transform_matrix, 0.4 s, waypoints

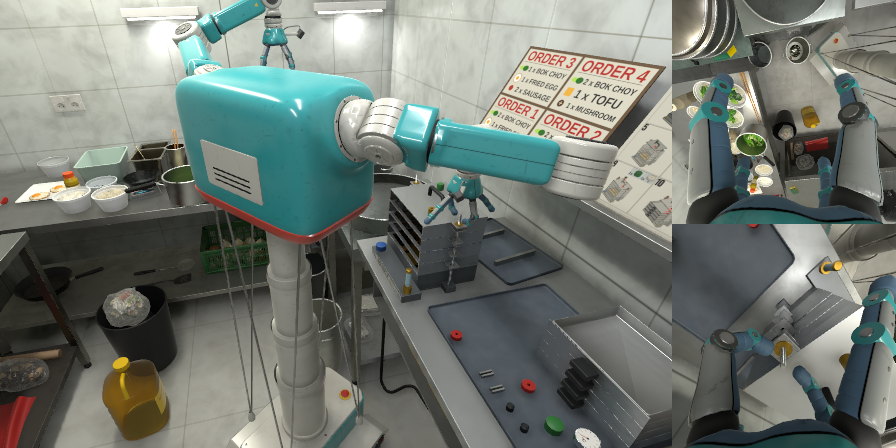R 310 -338 241, 0 1 -100, 54 84 1, 32, tips 0 -23 111, 96 0 109, 0 23 111, -96 0 109. L 396 416 536, 0 0 -100, 0 -100 0, 126, tips 0 73 123, 73 0 123, 0 -73 123, -73 0 123. Base. Camera -541 -649 746, 65 56 -52, 65 -76 -2
right matrix: -0.844 0.537 0.003 0.310 0.537 0.843 0.009 -0.338 0.003 0.009 -1.000 0.241; gripper: 0.032; thumb: 0.000 -0.023 0.111; index: 0.096 0.000 0.109; middle: 0.000 0.023 0.111; ring: -0.096 0.000 0.109
left matrix: 1.000 0.000 0.001 0.396 0.000 -1.000 0.000 0.416 0.001 0.000 -1.000 0.536; gripper: 0.126; thumb: 0.000 0.073 0.123; index: 0.073 0.000 0.123; middle: 0.000 -0.073 0.123; ring: -0.073 0.000 0.123
base: 0.000 0.000 0.000

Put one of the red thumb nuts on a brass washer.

right matrix: -0.844 0.537 0.002 0.311 0.537 0.843 0.009 -0.339 0.003 0.009 -1.000 0.262; thumb: 0.000 -0.022 0.111; middle: 0.000 0.022 0.111
base: 0.000 0.000 0.001
